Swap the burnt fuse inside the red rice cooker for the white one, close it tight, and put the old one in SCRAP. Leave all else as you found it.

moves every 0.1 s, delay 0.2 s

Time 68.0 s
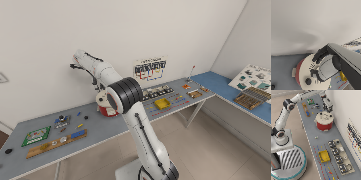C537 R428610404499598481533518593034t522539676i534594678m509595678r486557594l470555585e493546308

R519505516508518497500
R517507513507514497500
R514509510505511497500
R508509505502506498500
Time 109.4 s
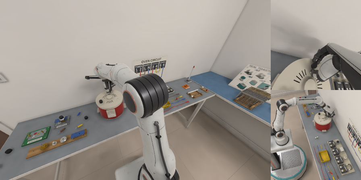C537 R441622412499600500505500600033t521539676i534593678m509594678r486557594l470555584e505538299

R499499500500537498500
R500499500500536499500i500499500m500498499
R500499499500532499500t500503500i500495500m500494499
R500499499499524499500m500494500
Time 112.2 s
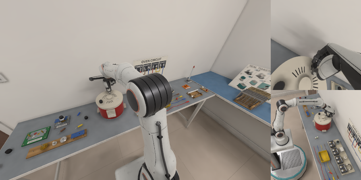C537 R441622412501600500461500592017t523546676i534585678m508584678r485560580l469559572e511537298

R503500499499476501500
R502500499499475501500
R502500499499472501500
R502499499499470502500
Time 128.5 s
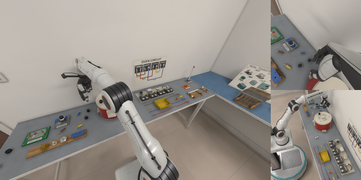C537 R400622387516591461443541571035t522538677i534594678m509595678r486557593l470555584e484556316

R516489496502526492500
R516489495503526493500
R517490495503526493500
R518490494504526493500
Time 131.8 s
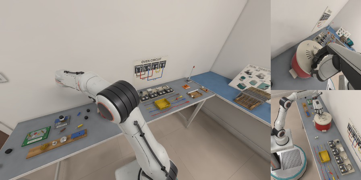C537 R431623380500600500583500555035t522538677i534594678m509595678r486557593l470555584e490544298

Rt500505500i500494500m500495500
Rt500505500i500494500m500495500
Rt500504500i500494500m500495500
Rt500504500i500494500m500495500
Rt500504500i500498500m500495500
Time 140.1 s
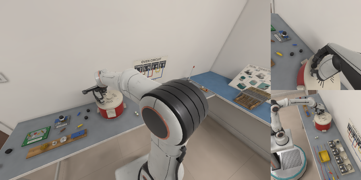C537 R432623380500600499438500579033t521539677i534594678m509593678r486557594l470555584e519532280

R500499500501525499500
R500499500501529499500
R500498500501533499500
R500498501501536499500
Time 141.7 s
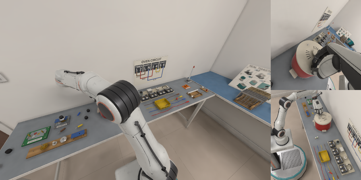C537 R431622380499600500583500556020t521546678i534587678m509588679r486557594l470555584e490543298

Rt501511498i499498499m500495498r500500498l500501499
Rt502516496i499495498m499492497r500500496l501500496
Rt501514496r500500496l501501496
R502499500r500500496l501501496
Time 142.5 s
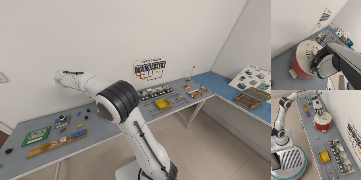C537 R431622380500600500583500556018t521548677i534586678m509587678r486557586l470557578e489544298

Rt501514496r500501496l500501497
Rt502516495i499495498m500493497r500501497l500501497
Rt502518495i499494498m500492497r499501497
R502499500500499500500t502519495r499502498l500501498
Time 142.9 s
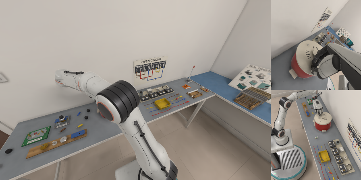C537 R431622380500600500583500556018t521547677i534585678m509586678r486558582l469558574e490544298

R502499500500492501500l500501499
R502499500500483501500r500502499
R503499500500473500500
R503499500500465500500
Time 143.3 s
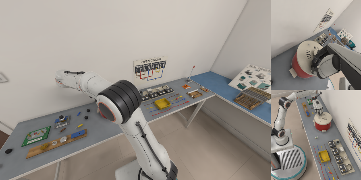C537 R431622380500600500576501565017t522547677i534585678m509586678r486560580l469560572e493541296

R503499500501462501500
R503499500501461501500
R503499500500462501500t499519494
R503500501500463501500
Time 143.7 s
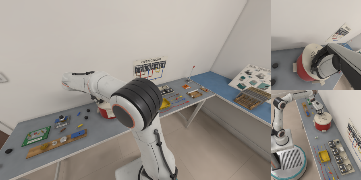C537 R431622380500600499538500592017t523547677i534585678m509585678r486561579l469560572e503536289

R503500500501463501500
R503500500500464501500
R503500500500468501500
R503500501500472502500
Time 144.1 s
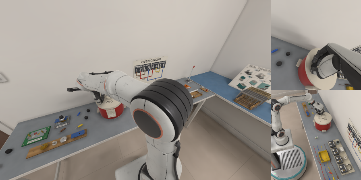C537 R431622380501600499476501597017t523548677i534586678m509586678r486561579l469560572e516532281

R503500501500475502500
R502500501500478502500t498517495i498492498
R502500501500479501500
R502500501500479501500
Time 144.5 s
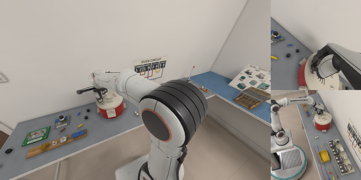C537 R432622380501600500442500581017t523548677i534586678m509586678r486561579l469560572e519532280

R502500501500478501500
R502500501499478501500
R502500501499476501500
R502500501499474501500t497517495
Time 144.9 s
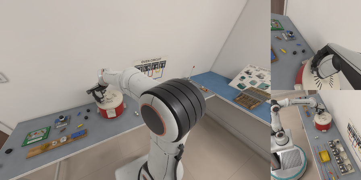C537 R432622380501600500421500562017t523548677i534586678m509586678r486561579l469560572e519532282

R502500501500471501500
R501500501500469501500
R501500501499466501500
R501500502499464500500
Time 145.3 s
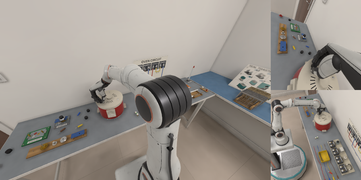C537 R432622380500600501402500520017t522548677i534586678m509586678r486561579l469560572e515534291

R501500502499462500500
R501500502499461500500
R501500502498462500500
R501500502498463500500
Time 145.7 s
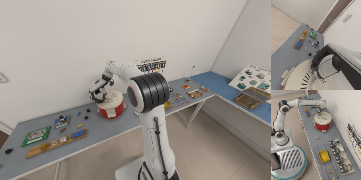C537 R432622380500600502406500466017t521548677i534586678m509586678r486561579l469560572e508540306

R500500501499469500500
R500500501499478500500t498513496i499494498m500493497
R500500501499488499500t499505499i500498499m500497499
Rt500499500i500501500m500501500
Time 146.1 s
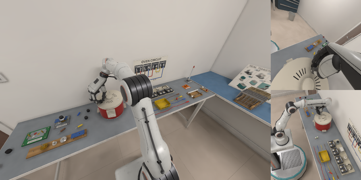C537 R432622381499600501429500430017t521548677i534586678m509586678r486561579l469560572e503547316

Rm500501500
R501500500500503500500t499498500i499502500m500502500
R501500500500509500500t500498500i500502500m500502500
R502499499500516500500t500494500i500505500m500505500r500499501l500499501
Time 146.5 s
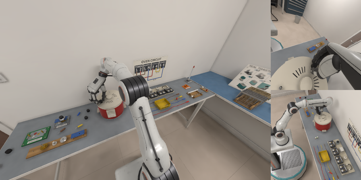C537 R432622381500600500432500427021t522546677i534588678m509589678r486561579l469560572e500550319

R502498499500525500500t500494500i500507500m500505500r500500505l501498505
R502498498501533500500i500505500r500498505l501498504
R501498498501537501500i500501500m500501500r500498509l501498507
R501498498501537501500i500498500r500498507l500500505
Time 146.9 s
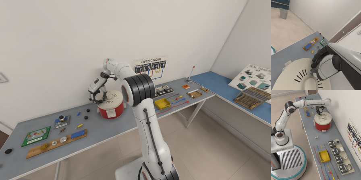C537 R432623381501600499411501455034t521540677i534595678m509594678r486560584l469558576e506543311

R502499499502537501500r500500505l500500504
R501499498502537500500r500500503l501500502
R501498498502536500500t500500499m500499499r500500503l501500502
R501499498502533500500
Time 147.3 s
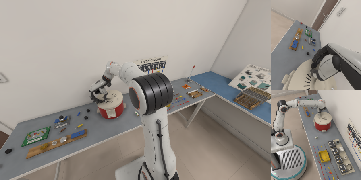C537 R432623381501600499400501509033t521539677i534593678m509594678r486558591l469557581e513536296

R501499498502530500500r500499502l500499502
R500499499502527500500
R500498499502525500500
R501499499501523500500l501499501
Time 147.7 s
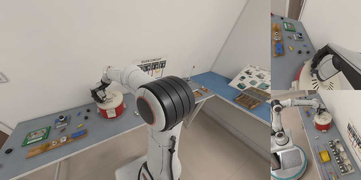C537 R432623380500600499415500552032t521540676i534593678m509593677r486557594l469556584e518533285

R501499499501521499500
R500499499501521499500
R500499499501521499500
R500499499501522499500
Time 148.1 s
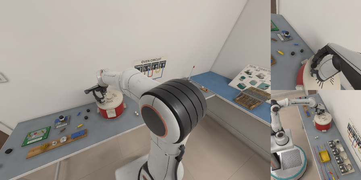C537 R432623380500600499434501575032t521540676i534593678m509593677r486557594l470555585e519532281

R500499499501524499500
R500499499501526499500
R500499500501530499500
R500498500501534499500
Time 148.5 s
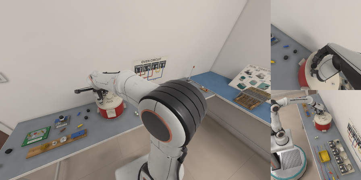C537 R432623380499600499468501595032t521540676i534593678m509593677r486557594l470555585e518532280

R500498500501536498500
R500499500501537498500
R500500500500537498500
R500499500500537499500
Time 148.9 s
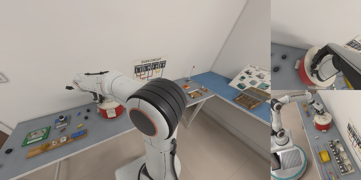C537 R431622380499600500514500599032t521540676i534593678m509593677r486557594l470555585e512533283

R500499500500537499500
R500500499499536499500t500501501i500497500m500499501
R500501499499530499500t500504501i500494500m500496501
R500500499499522499500t500505500i500494500m500495500
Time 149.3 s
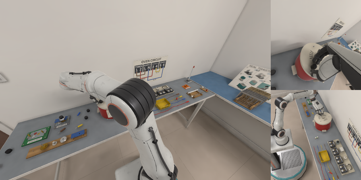C537 R431622380498600501564500576032t521540676i534593678m509593677r486557594l470555585e499538291

R501499499499513499500t500506500i500494500m500494500
Rt500506500i500494500m500494500
Rt500500499i500494500m499500500
Rt500504499i499498499m500498499r500500499
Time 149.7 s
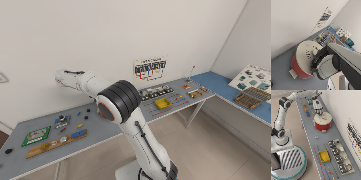C537 R431622380499600500583500555021t521544677i534586679m509587678r486557594l470555585e490543297

R501500500500501500500t501511497i499496498m500495498r500501496l500501497
Rt501514496i499495497m500494497r500500496l501501496
R501499499500500500500t501512497r500500496
Rt501512497i499494499m499494498r500500496l501501496
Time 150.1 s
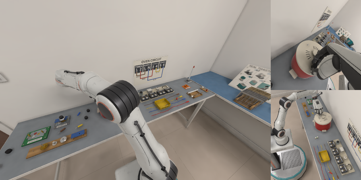C537 R431622380500600500584500555018t522546677i534584678m509586678r486557591l470556582e490544298

Ri499494499r500500496
Rr500500496l501501497
Rr500501496l500501497
hold
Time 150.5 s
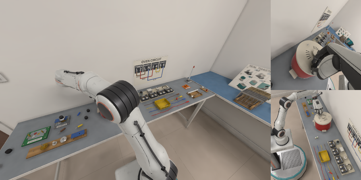C537 R431622380500600500583500555018t522546677i534584678m508586678r486557586l470557578e490544298

Rr499501496l500501497
hold
Rt500512497r499501497l500501497
hold
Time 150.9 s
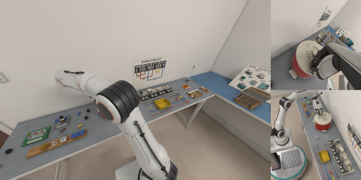C537 R431622380500600500583500555018t522546677i534584678m508586678r486558582l470558574e490544298

R502499499500496500500r500502498
R502499499500489500500
R502499498500480500500m500493497r500502499
R502499498500470500500t501514496i498493497
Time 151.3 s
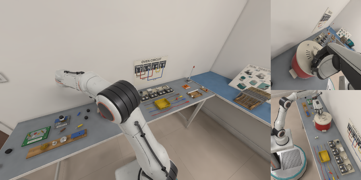C537 R431622380500600500581500559018t522546677i534583678m508586678r486559580l469559572e490543298

R502499499500464501500t500516495i498492497m500492497
R503499499500462501500t500517495
R503499499500462501500
R503499499500462501500
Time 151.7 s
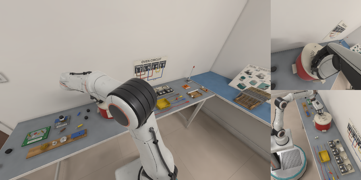C537 R431622380500600500547500588017t522546677i534583678m509586678r486561579l469559572e500537291

R503499499500462501500
R503500499500462501500
R503500499500465501500
R504500499500470502500
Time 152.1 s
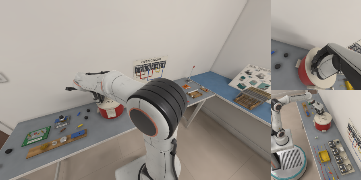C537 R431622380501600499492501600017t522546677i534583678m509586678r486561579l469559572e513533283

R503500499500474502500
R503500499500477501500
R503500500500477501500
R503500500500478501500
